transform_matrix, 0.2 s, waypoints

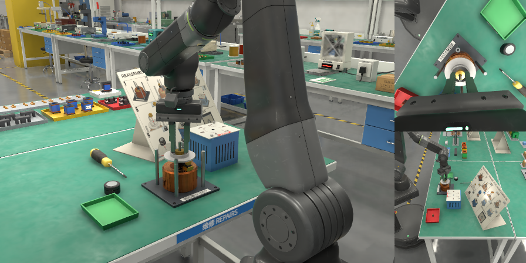R 364 -308 119, 1 0 -100, 98 17 1, 22. Base. Camera 86 553 469, 25 -91 -32, -96 -26 1
matrix: -0.174 0.985 0.005 0.364 0.985 0.174 0.001 -0.308 0.000 0.005 -1.000 0.119; gripper: 0.022
base: 0.000 0.000 0.000

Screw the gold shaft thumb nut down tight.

matrix: 0.285 0.958 0.005 0.364 0.958 -0.285 0.000 -0.307 0.001 0.005 -1.000 0.119; gripper: 0.000
